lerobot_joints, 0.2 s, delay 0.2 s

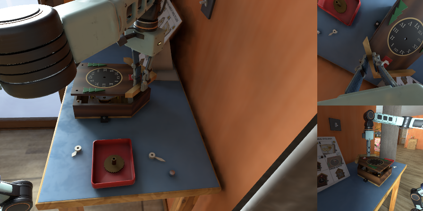R joints 22 80 89 77 -80 92 15, 603 160 130, 0 -1 -100, -64 77 -1, 16. Torso joints 358. Camera 426 -377 540, 32 68 -66, 94 -32 13
{"j1.pos": 22.3, "j2.pos": 79.9, "j3.pos": 89.1, "j4.pos": 76.6, "j5.pos": -80.3, "j6.pos": 91.6, "j7.pos": 14.8, "grip.pos": 12, "t1.pos": 357.8}

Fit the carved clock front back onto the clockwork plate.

{"j1.pos": 22.4, "j2.pos": 81.2, "j3.pos": 88.5, "j4.pos": 76.7, "j5.pos": -80.7, "j6.pos": 90.5, "j7.pos": 14.1, "grip.pos": 0, "t1.pos": 357.9}
